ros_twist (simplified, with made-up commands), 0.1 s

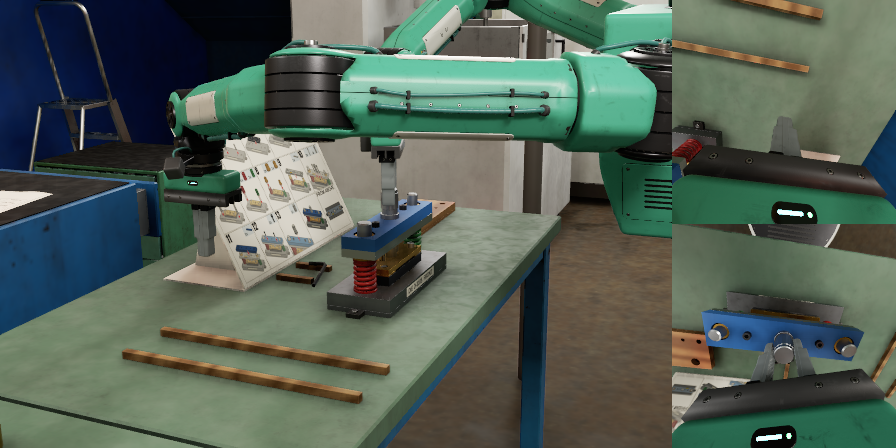R 513 0 163, -1 0 -100, -30 95 1, 27. L 715 250 121, 0 0 -100, 100 0 0, 0. Base. Camera -46 1349 513, 42 -87 -26, -90 -43 -3

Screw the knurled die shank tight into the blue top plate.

right_twist: {linear: {x: -0.001, y: 0.000, z: 0.000}, angular: {x: -0.04, y: -0.07, z: -2.29}}
right_gripper: {position: 0.024}
left_twist: {linear: {x: 0.000, y: 0.000, z: 0.000}, angular: {x: 0.00, y: 0.00, z: 0.00}}
left_gripper: {position: 0.000}
cmd_vel: {linear: {x: 0.000, y: 0.000}, angular: {z: 0.00}}
